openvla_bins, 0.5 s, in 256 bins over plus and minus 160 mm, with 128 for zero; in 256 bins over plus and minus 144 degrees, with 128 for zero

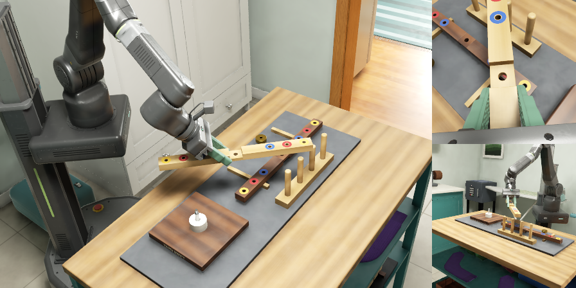R 24 30 1349, 71 50 50, 11 63 -77, 32. Camera 1013, -8 -77 -63

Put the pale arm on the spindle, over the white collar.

85 167 84 130 146 142 1
